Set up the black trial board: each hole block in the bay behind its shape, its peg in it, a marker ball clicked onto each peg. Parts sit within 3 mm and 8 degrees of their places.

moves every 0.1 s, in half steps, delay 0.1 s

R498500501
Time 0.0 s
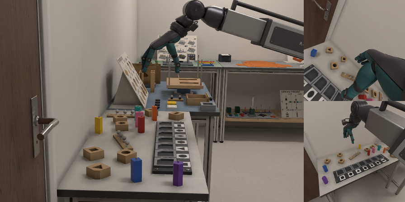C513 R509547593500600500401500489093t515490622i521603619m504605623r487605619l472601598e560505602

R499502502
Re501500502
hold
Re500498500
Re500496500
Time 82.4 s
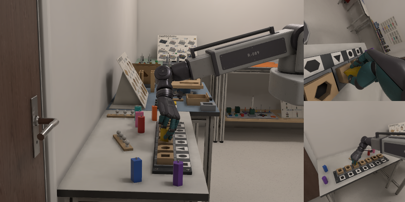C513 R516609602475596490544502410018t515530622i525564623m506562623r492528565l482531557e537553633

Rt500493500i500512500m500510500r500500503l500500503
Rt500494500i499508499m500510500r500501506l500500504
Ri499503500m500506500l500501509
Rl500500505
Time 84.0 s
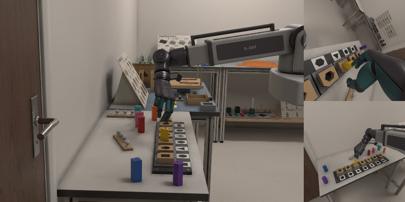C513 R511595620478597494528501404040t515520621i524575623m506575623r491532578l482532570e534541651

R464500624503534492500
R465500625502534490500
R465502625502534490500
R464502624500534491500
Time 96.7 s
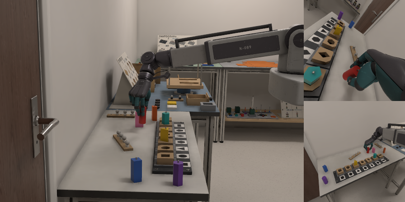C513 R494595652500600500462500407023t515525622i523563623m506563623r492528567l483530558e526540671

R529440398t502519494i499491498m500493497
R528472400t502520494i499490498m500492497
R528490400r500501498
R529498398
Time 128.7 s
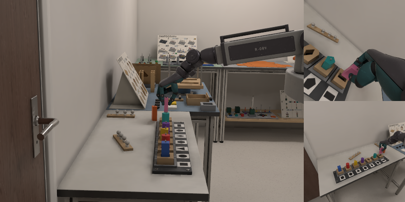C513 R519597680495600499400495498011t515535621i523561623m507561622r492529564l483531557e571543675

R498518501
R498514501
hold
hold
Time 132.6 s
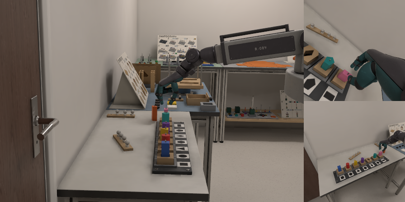C513 R518594683496600498400496500025t515527622i524568623m507568623r491530574l482531565e569541679

R463502584501486497500r500501503l500501504
R458502598502484495500m500501500
R459500599502484495500r500500502
R466500581501486497500l500501502
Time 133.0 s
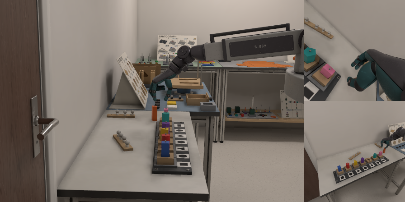C513 R510594701499600499401499489034t515523622i524572623m506572623r492531577l482532569e557541699

R478502555502490499500
R489510528
R495518509
R498520501
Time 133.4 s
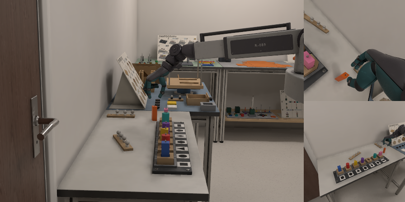C513 R506596711500600499401500483034t515523622i524572623m506572623r492531579l482532571e553543707

R497518499
R499512498
hold
hold
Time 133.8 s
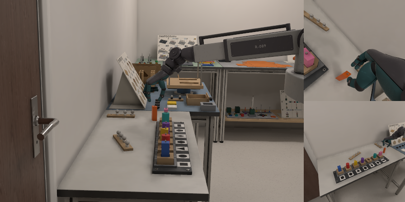C513 R506599711500600500401500483034t515523622i524572623m506572623r492531579l482532571e553545707

R498500501
R498502501
R498518501
R498534501
R498546501
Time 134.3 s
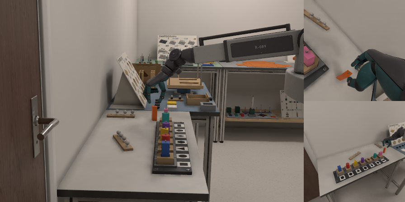C513 R506604711500600500401500483034t515523622i524572623m506572623r492531579l482532571e553548707

R499550498t500501500i500497500m500499500
R499542498t500504500i500493500m500496500
R500528500502500499500
R500516500t500504500i500493499m500495500
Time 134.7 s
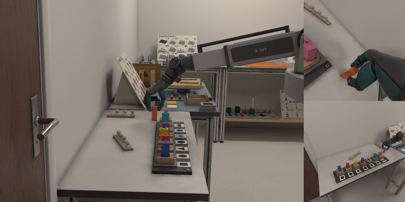C513 R506612711500600500401500483027t515526622i524567623m506569623r492531579l482532571e553556707

R498508501t500504500i500493499m500496500
Rm500496500
Rt500504500m500496500
Rt500499500i500503500m500496500
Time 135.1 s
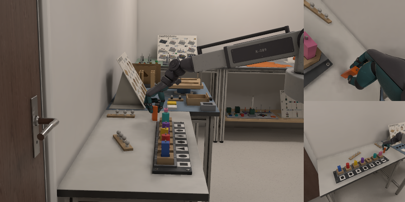C513 R506613711500600500401500483018t515529622i524562623m506564623r492531579l482532571e552557707

Rm500495500
Rt500501500i500501500m501500500
Rt501510498i499496500m500498499r500500498l501500499
Rt502517495i499492499m500496498r500499496l501499496
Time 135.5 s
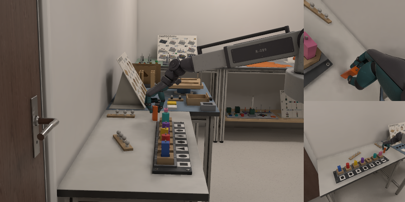C513 R506612711500600500401500483017t515531622i524563623m507563623r492531578l482532570e552557707

Rt502519493i499491498m499491496
Rt501516494r500499496l502499496
Rt501517494i498490498m499489496r500499496l502500496
R499498498r500499496l501500496
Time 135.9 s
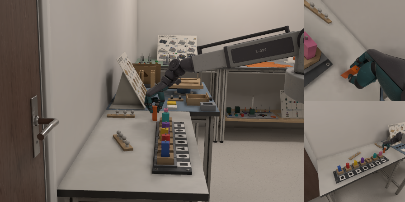C513 R506613711500600500401500483015t515532622i524562623m506562623r492530574l483531565e552557707

R500484496500498500500m500490496r500499496l501499496
R500464491500496500500i499491498r500499496l500499496
R503432470500490500500r500499496l500500496
R505402446500484500500r500499496l500500497
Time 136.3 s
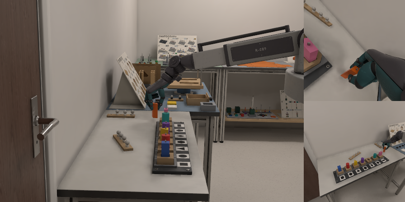C513 R506601707500600501403500478015t515531622i523561623m507561623r492529569l483531559e553549704

R509392427499478498500i499492498r500499496
R510396415497472499500
R512420410497470499500m499491496r500500497l500500499
R512448410499470498500
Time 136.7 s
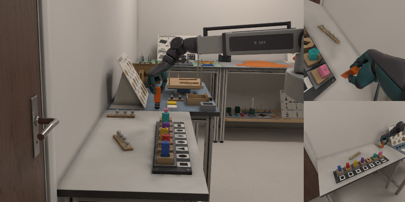C513 R509583691500600501408500461015t515531622i524561623m507561623r492528566l483530557e555531693

R511476408500470500500
R511494408498470501500
R512500410497470499500
R512504410497470499500r500501498
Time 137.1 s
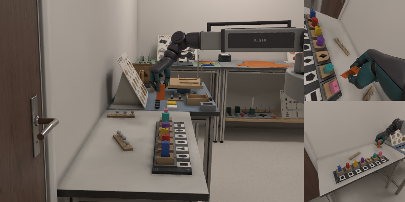C513 R512579668500600501421500439015t515531622i524561623m507561623r492528565l483531557e555529680

R511512408497470499500
R512524410497472499500
R511542413499472498500
R509558418499474498500
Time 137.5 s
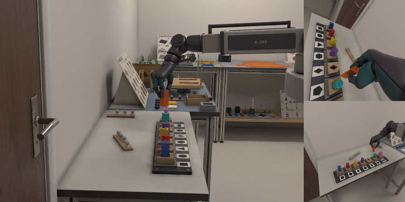C513 R515585651500600501433501425015t515531622i524561623m507561623r492529564l483531557e554533667

R506564439498480501500
R504560463498488501500
R503544483497494499500
R500526496
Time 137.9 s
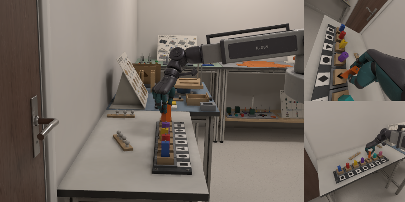C513 R516597641500600500442500419015t515531622i524561623m507561623r492529564l483531557e553543661

R498514501500500500500
R499508503
hold
hold
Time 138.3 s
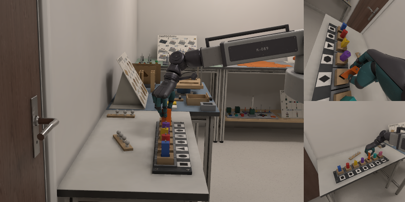C513 R516599642500600500442500419015t515531622i524561623m507561623r492529564l483531557e553544661

hold
R497502499
R497506499
R496508500
R496510502
R498510501
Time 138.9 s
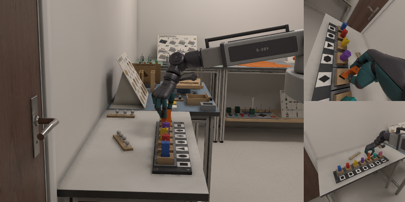C513 R516601641500600500442500419015t515531622i524561623m507561623r492529564l483531557e553546661

R500510500
R500510500
R499510503
R499510503
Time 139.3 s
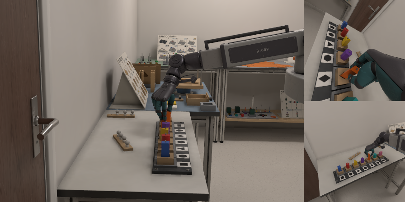C513 R516602641500600500442500419015t515531622i524561623m507561623r492529564l483531557e553548661

R500510500
R500510500
R498510501
R498510501
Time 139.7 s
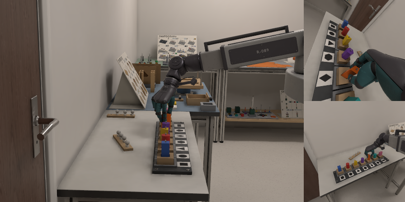C513 R516605641500600500442500419015t515531622i524561623m507561623r492529564l483531557e553549661

R498510501
R498510501
R498510501
R500510500
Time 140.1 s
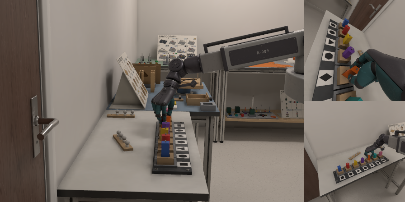C513 R516607641500600500442500419015t515531622i524561623m507561623r492529564l483531557e552551661

R500510500
R498508501
hold
hold
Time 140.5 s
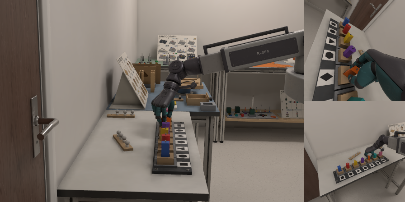C513 R516608641500600500442500419016t515530622i524561623m506561623r492529564l483531557e552552661

Rt501509497i500497499m499495498
R498502501t500501500i500501500m500500501r500500499
Rt500499500m500501500r500500501
Rr499500500
R499500503t500499500i500501500m500501499r500500499
R499496503r500500499
R498482501t500496500i500506500m500505500r500500501
R500466500t500495499i500509500m500507500r499501505l500501505
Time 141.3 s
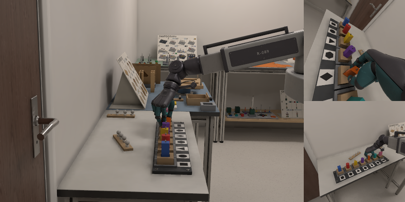C513 R516608642500600500442500419020t515528622i524563623m506564622r493529564l483531557e552551661

R500450500t500496500i500506500r499501506l500499507
R498442501t500499500i500503500l500501509
R498454501r500501503l500500504
R498470501r500501503l500501503
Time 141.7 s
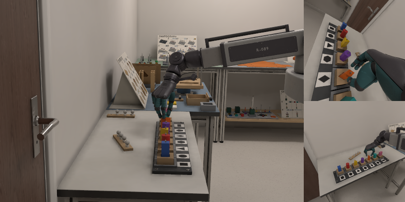C513 R516596641500600500442500419031t515524622i524570623m506570623r492530572l482531564e553542661

R498486501r500501503l500501502
R498496501r500501503l500501502
Rr500501503l500501502
Rr500500503l500501505
hold
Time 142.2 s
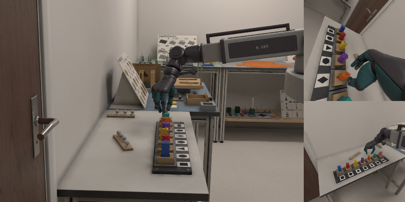C513 R516594641500600500442500419031t515525622i524570623m506570623r492531576l482532567e553540661

Rt500497501i499505500m499497499
Rt500486502i497516500m499485492
Rt500475502i495526498m499473479
Rt500471499i494527495m500472469
